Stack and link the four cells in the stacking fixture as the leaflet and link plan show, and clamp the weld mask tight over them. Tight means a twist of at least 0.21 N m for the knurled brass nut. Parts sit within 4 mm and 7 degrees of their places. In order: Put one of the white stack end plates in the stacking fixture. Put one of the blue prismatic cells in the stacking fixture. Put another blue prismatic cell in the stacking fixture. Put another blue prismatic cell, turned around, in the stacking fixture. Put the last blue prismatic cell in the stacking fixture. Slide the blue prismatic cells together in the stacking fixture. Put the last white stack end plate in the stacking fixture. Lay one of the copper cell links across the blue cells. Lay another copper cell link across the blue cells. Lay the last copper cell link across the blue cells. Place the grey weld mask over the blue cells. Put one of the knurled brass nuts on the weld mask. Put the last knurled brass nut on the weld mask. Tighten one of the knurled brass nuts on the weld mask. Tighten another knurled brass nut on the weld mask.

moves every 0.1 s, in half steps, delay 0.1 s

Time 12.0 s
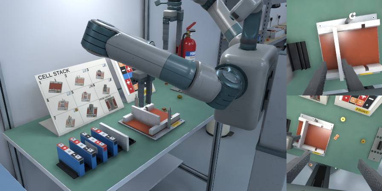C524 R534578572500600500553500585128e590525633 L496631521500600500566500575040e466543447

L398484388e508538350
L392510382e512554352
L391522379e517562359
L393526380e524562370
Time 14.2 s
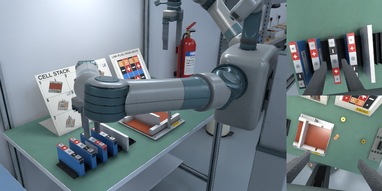C524 R533578571500600500553500585128e590525633 L449644471500600500566500575040e477568391

hold
L502510502
L502526502
L502548502
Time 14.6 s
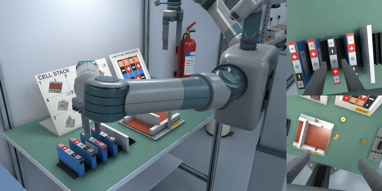C524 R533578571500600500553500585128e590525633 L449646471500600500566500575040e477569391

L502562500e491514509
L502560500
L502548500
L502526500
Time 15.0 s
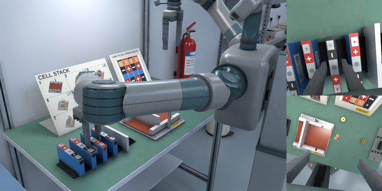C524 R533578571500600500553500585128e590525632 L448657471501600500566500575040e476571393

hold
hold
hold
L504498500500500502460
hold
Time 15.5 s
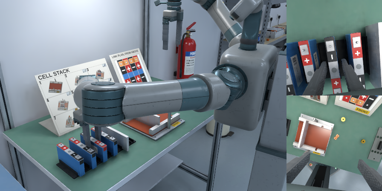C524 R533578571500600500553500585128e590525632 L448658471500600500566500575039e476572393

hold
hold
L502498500500500500500
hold
hold
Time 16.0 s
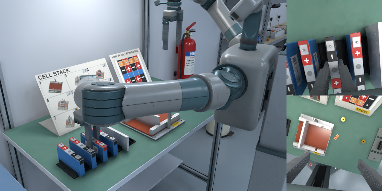C524 R533578571500600500553500585128e590525632 L449658471500600500566500575022e476572393

L502480502
L504456502
L505412507
L515376515e506456505
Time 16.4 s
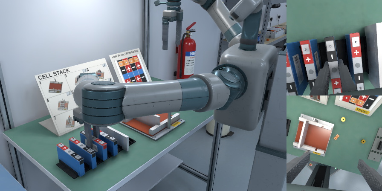C524 R533578571500600500553500585128e590525632 L449650472500600500566500575022e476570392

L535360537e498442524
L556368563e488432545
L582402592e475432570
L598436614e467432591
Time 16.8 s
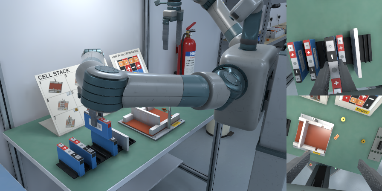C524 R533578571500600500553500585128e590525633 L457631480499600500566500575022e475560398

L609466623e464438611
L611476627e464440625
L613482627e469442636
L615484627e476442646
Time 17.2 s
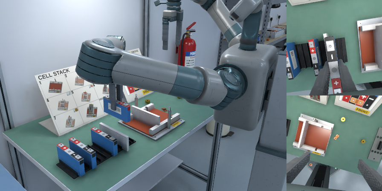C524 R533578571500600500553500585128e590525632 L475626502499600499566501575022e469549418

L615486627e484446655
L613488627e493450662
L611508625e499466667
L606534616e501486663
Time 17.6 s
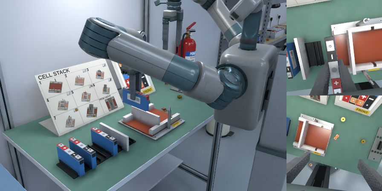C524 R533578571500600500553500585128e590525632 L494626524499600499566501575022e468539446

L584574592e497518644
L558600564e489542614
L531598531e487552573
L515572511e487544537
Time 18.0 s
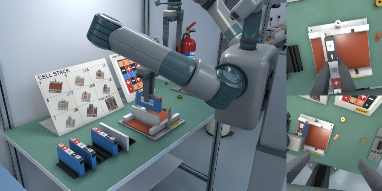C524 R534578572500600500553500585128e590525632 L506641537499600499566501575022e467544468

L506538503e492528517
Le495514506
hold
hold
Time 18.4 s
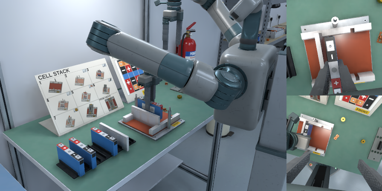C524 R534578571500600500553500585128e590525632 L507646537500600500566500575022e466547470

hold
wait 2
L500496496
hold
L500496496
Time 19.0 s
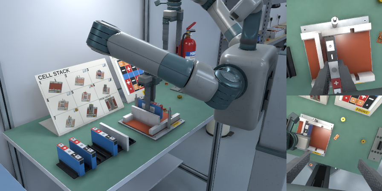C524 R533578572500600500553500585128e590525632 L506646537500600500566500575022e466547470

hold
hold
hold
L502504498
L502510498
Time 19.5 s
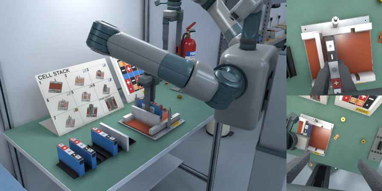C524 R533578572500600500553500585128e590525632 L506647537500600500566500575022e466547470

L502516498
L502518498
L502522498
L502524498e495516508
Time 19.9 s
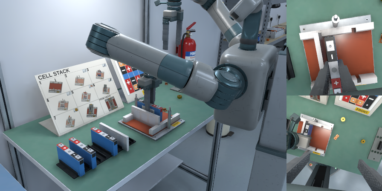C524 R533578572500600500553500585128e590525632 L506651537500600500566500575022e465550471

L502522498e497514510
L502518498e497512508
L502512498e497512506
L502506498e498508502
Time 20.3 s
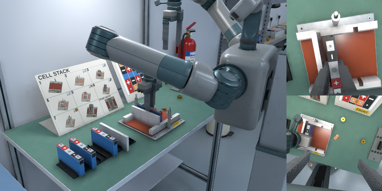C524 R533578572500600500553500585128e590525632 L506655537500600500566500575022e465552472

Le498506500
hold
hold
L502500498500500500510
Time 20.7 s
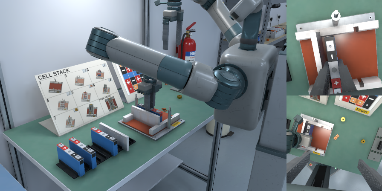C524 R533578572500600500553500585128e590525632 L506655537500600500566500575022e464553472

L502500498500500500505
hold
hold
L500496498
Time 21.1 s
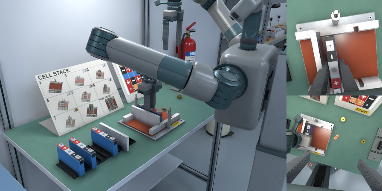C524 R534578572500600500553500585128e590525632 L506655537500600500566500575027e464553472

L502482500
L502462500
L500426498e512456479
L497396492e518438461
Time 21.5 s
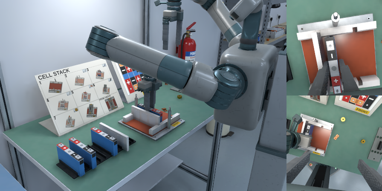C524 R533578572500600500553500585128e590525632 L506650537500600500566500575027e465550470

L479378472e517434429
L461384448500500500513e511450399
L435418420e502482372
L415460398e495514357
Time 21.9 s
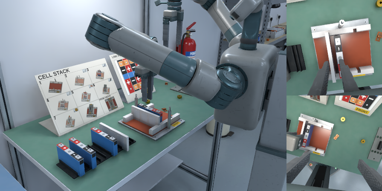C524 R534578572500600500553500585128e590525633 L500630530500600500566500575027e468540454

L404498385e494538353
L400518382e497550355
L402528382e507554362
L402530382
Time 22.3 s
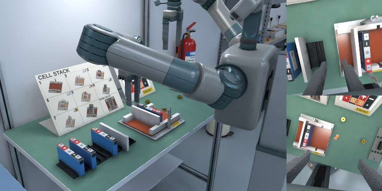C524 R533578571500600500553500585128e590525633 L483632510500600501566499575040e467547428

L402530382
L402530384e527558386
L408534391
L419536404
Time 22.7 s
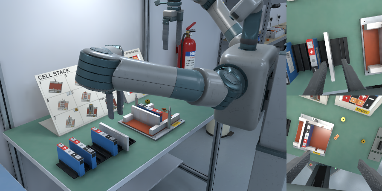C524 R533578571500600500553500585128e590525632 L463638488501600501566499575040e472558405

L446540435
L471538465
L491526489
L498512498
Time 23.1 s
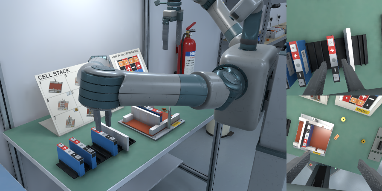C524 R533578571500600500553500585128e590525632 L458644481500600500566499575040e474564398

hold
hold
hold
L502498500
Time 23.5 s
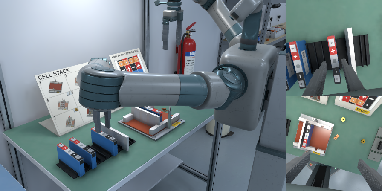C524 R533578571500600500553500585128e590525632 L458644481500600500566500575040e474564398

hold
L502498502
hold
L504496502
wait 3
L502512502
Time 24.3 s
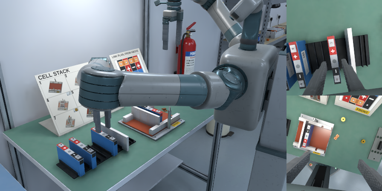C524 R533578571500600500553500585128e590525632 L458644481500600500566500575040e474564399

L502526504
L502550502e489514515
L502562502e489516513
L502562500
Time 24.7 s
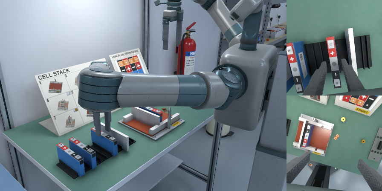C524 R533578571500600500553500585128e590525632 L457652482500600500566500575040e472566400

L504548500
L502526500
hold
hold
